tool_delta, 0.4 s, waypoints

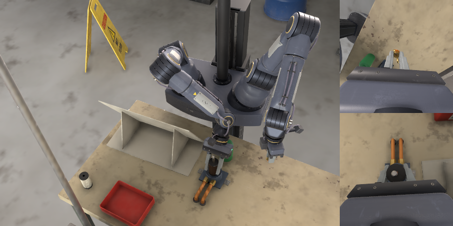R 56 1349 879, -26 82 -51, -89 0 45, 39. L 271 1232 843, 1 100 0, 8 0 -100, 15. Base. Camera 2247, -6 75 66, 100 9 0

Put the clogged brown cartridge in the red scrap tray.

R509500487500500500462 L501500501500500500485 B500500500
